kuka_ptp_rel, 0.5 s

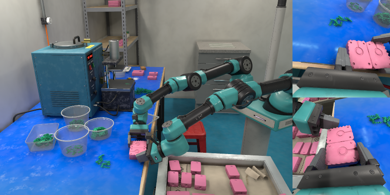R joints -7 90 18 49 47 93, 915 51 27, 43 80 -42, 88 -47 1, 81. L joints 4 79 34 57 25 90, 957 160 25, 76 -49 -44, -54 -84 0, 0. Camera 1346 1050 710, -40 -84 -37, -90 44 -2

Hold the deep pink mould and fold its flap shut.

R: PTP_REL {A1 -0.54, A2 -3.27, A3 3.81, A4 0.49, A5 -0.67, A6 -0.21}
R: GRIP(77.3)
L: PTP_REL {A1 0.77, A2 -2.26, A3 4.32, A4 4.29, A5 -0.47, A6 -5.09}
